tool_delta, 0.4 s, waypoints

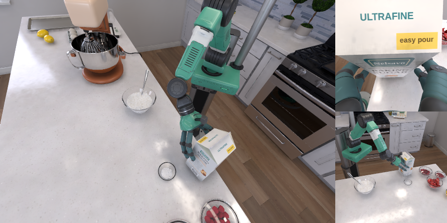R 182 531 266, 45 67 -59, -79 0 -61, 114, tips 18 -66 147, 18 64 147, -18 64 147, -18 -64 147. Camera 652, 7 77 63, 100 -9 0

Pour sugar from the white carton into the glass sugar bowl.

R501500513500500500487t500506500i500492500m500492500r500508500
